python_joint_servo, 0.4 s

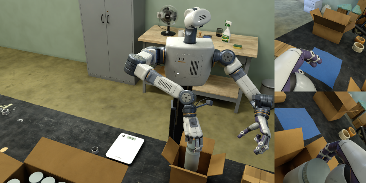R joints 105 14 -111 81 -104 53 -121, 651 21 1227, 0 -1 -100, 96 29 -1, 54, tips 15 12 124, 24 81 125, 6 82 125, -10 43 55, -22 42 51. L joints 33 39 -12 107 43 -69 70, 646 257 1259, 37 -65 -67, -87 -50 0, 88, tips 15 4 124, 24 -98 125, 6 -98 125, -10 -41 66, -21 -39 60. Torso joints 911. Base. Camera 1508 -118 2036, -84 -12 -53, -14 99 -1
right.servo_j([1.836, 0.246, -1.931, 1.417, -1.823, 0.930, -2.106])
right.gripper.move(0.054)
right.move_thumb(0.015, 0.012, 0.124)
right.move_index(0.024, 0.081, 0.125)
right.move_middle(0.006, 0.082, 0.125)
right.move_ring(-0.010, 0.043, 0.055)
right.move_little(-0.022, 0.042, 0.051)
left.servo_j([0.576, 0.686, -0.210, 1.864, 0.749, -1.212, 1.224])
left.gripper.move(0.088)
left.move_thumb(0.015, 0.004, 0.124)
left.move_index(0.024, -0.098, 0.125)
left.move_middle(0.006, -0.098, 0.125)
left.move_ring(-0.010, -0.041, 0.066)
left.move_little(-0.021, -0.039, 0.060)
torso.move(0.911)
base.move(0.000, 0.000, 0.000)

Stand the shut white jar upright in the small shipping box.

right.servo_j([1.718, 0.222, -2.012, 1.404, -1.981, 0.831, -1.985])
right.gripper.move(0.039)
right.move_thumb(0.017, 0.047, 0.115)
right.move_index(0.022, 0.063, 0.123)
right.move_middle(0.005, 0.065, 0.121)
right.move_ring(-0.010, 0.043, 0.056)
right.move_little(-0.021, 0.042, 0.051)
left.servo_j([0.574, 0.686, -0.210, 1.865, 0.747, -1.211, 1.225])
left.move_thumb(0.015, 0.005, 0.124)
left.move_index(0.024, -0.098, 0.126)
left.move_ring(-0.010, -0.041, 0.065)
torso.move(0.912)
